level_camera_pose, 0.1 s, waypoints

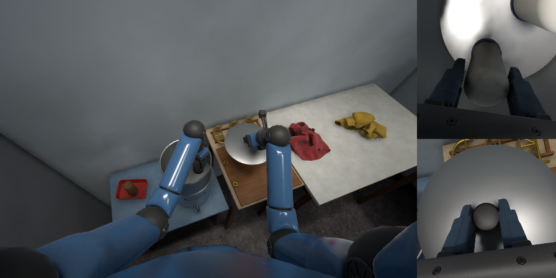R 181 685 476, -18 82 54, 95 0 31, 33. L -49 759 406, 0 100 0, -73 0 69, 55. Base. Camera 1070, 0 82 57, 100 0 0
R545671369482582554595500531033 L488690351500600500427500569055 B500500500

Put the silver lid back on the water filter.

R545671369482582554595500531022 L488690351500600500404500528055
